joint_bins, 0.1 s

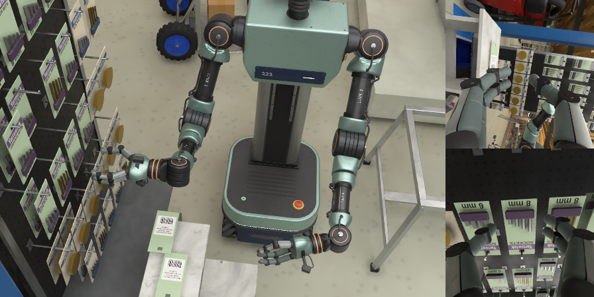R joints 21 11 92 -80 -90 -23, 514 -538 557, 0 -100 2, 100 0 0, 77, tips 0 -47 145, 12 46 147, -12 46 147. L joints 36 -4 42 -98 69 -97, 649 -30 369, 28 -95 -14, 10 -12 99, 28, tips 0 23 145, 12 -22 147, -12 -22 147. Torso joints 507. Camera 1422 -76 1741, -65 -7 -76, -13 99 2

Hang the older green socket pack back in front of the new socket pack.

128 128 128 128 128 128 156 128 128 128 128 128 128 128 128 128 128 128 128 128 128 128 56 128 128 128 128 128 128 128 128 128 128
